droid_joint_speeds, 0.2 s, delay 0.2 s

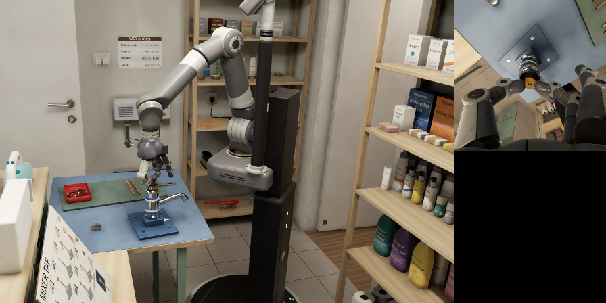R joints -75 14 -13 116 -13 60 130, 265 399 184, 0 -3 -100, 8 -100 3, 16, tips 0 -22 158, 30 95 176, 0 18 161, -30 97 176. Torso joints 774. Base. Camera -563 1661 834, 37 -87 -33, -91 -40 5

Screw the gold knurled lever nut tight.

[-0.01, 0.00, -0.01, 0.00, 0.01, 0.00, 0.16, 0.99, 0.000, 0.000, 0.000, 0.000, 0.000, 0.000, 0.000, 0.000, 0.000, 0.000, 0.000, 0.000, 0.000, 0.000, 0.000, 0.00]
